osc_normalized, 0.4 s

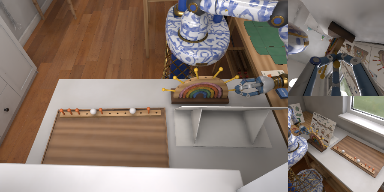R 354 206 88, 5 -97 -26, 100 5 0, 3, tips 0 -8 146, 8 5 146, -10 5 146. Base. Camera 945 -197 836, -59 -6 -81, -4 100 -4

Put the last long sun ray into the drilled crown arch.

[0.000, -0.020, -0.005, 0.000, 0.000, 0.000, 1.00, 0.000, 0.000, 0.000, 0.000, 0.000, 0.000, 0.000, 0.000, 0.000, 0.000, 0.000, 0.000]
